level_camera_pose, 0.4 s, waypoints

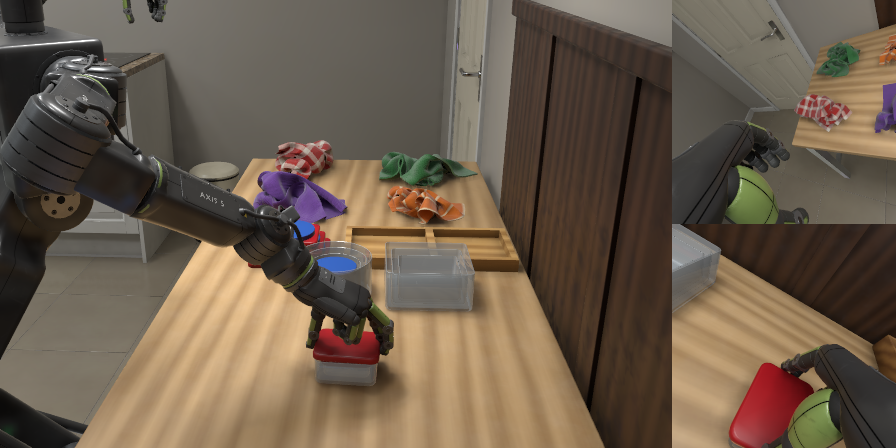R 16 542 898, 7 99 14, 99 -5 -13, 94, tips 16 -8 124, 24 101 126, 7 101 126, -10 43 56, -22 42 51. L -455 145 1722, 0 100 0, -78 0 -62, 55, tips 15 -12 124, 21 -82 126, 4 -82 125, -12 -83 122, -27 -84 109. Base. Camera 591, 0 37 93, 100 0 0
R504636475507599514599495487094t500500500i500500500m500500500r500500500l500500500 L386536681500600500422500438055t500500500i500500500m500500500r500500500l500500500 B500500500

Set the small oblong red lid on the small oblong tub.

R504636474506599514599495487096t500497499i500502500m500503500l501499500 L386536680l499499500
